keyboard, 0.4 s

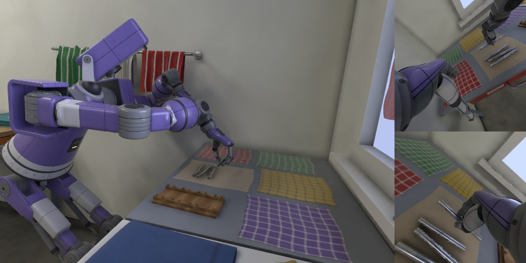R 117 320 950, 0 100 0, 98 0 -21, 3, tips 16 38 124, 21 56 125, 4 55 124, -12 54 121. L -33 204 1221, 0 100 0, -96 0 27, 96, tips 15 12 123, 21 -106 124, 4 -106 125, -13 -107 122. Base. Camera 1157, 1 21 98, 100 -6 0

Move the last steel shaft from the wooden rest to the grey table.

R> d1 f14 w8 q1 x3
